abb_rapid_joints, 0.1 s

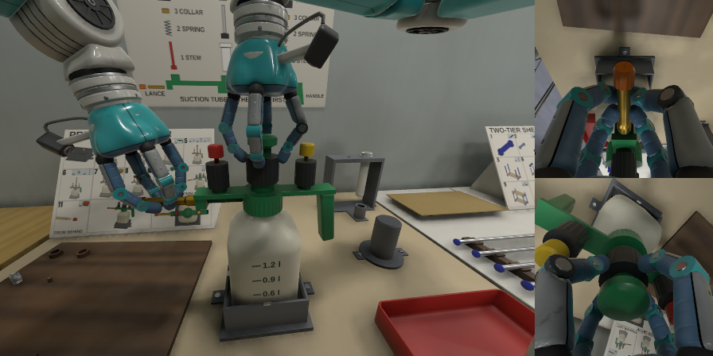R joints 90 67 -73 127 -77 87 -145, 354 -205 260, -1 0 -100, 71 70 0, 39, tips 0 -26 122, 26 0 122, 0 26 122, -27 0 122. L joints 118 12 -114 72 -32 53 69, 427 -87 197, -14 -21 -97, 96 21 -19, 13, tips 0 13 122, 12 0 122, 0 -13 123, -14 0 123. Torso joints 431. Base. Head -38 20. Camera 151 -57 315, 75 -58 -34, -61 -79 0
T_ROB_R: MoveAbsJ [90.2,66.7,-72.7,127.1,-77.2,86.6,-145.3], vmax, fine, tool0;
T_ROB_R: g_MoveTo 39.1;
T_ROB_R: Set_thumb [0.0,-26.4,122.4];
T_ROB_R: Set_index [26.0,0.0,122.0];
T_ROB_R: Set_middle [0.0,26.1,122.3];
T_ROB_R: Set_ring [-26.5,0.0,122.5];
T_ROB_L: MoveAbsJ [118.0,12.4,-114.1,72.3,-32.3,53.3,69.1], vmax, fine, tool0;
T_ROB_L: g_MoveTo 12.5;
T_ROB_L: Set_thumb [0.0,12.8,122.2];
T_ROB_L: Set_index [12.4,0.0,122.3];
T_ROB_L: Set_middle [0.0,-13.1,122.7];
T_ROB_L: Set_ring [-14.0,0.0,122.9];
Set_torso [430.7];
Set_base [0.0,0.0,0.0];
Set_head [-37.7,19.5];

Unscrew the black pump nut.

T_ROB_R: MoveAbsJ [90.8,66.9,-72.5,127.0,-76.4,86.9,-141.5], vmax, fine, tool0;
T_ROB_R: g_MoveTo 39.5;
T_ROB_R: Set_thumb [0.0,-27.4,122.4];
T_ROB_R: Set_index [27.0,0.0,122.1];
T_ROB_R: Set_middle [0.0,27.1,122.3];
T_ROB_R: Set_ring [-27.5,0.0,122.5];
T_ROB_L: MoveAbsJ [118.4,12.4,-114.1,72.5,-32.3,53.4,69.3], vmax, fine, tool0;
T_ROB_L: g_MoveTo 0.0;
T_ROB_L: Set_thumb [-2.0,-2.2,113.2];
T_ROB_L: Set_index [-5.8,1.0,110.6];
T_ROB_L: Set_middle [-6.0,7.8,109.7];
T_ROB_L: Set_ring [8.0,1.0,109.9];
